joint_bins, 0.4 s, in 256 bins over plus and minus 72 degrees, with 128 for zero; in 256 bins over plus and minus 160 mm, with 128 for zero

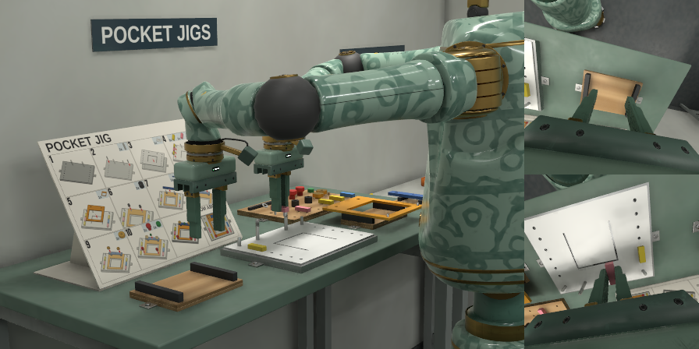R joints 93 19 -100 96 115 -96 128, 451 -45 100, 0 -1 -100, 36 93 -1, 13. L joints 91 50 -92 99 118 -103 61, 487 264 126, 0 0 -100, 35 94 0, 50. Torso joints 360. Base. Camera -39 1518 479, 31 -93 -19, -95 -32 -2

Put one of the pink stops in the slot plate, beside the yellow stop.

122 106 125 112 123 132 134 21 128 128 128 128 128 128 128 116 128 128 128 128
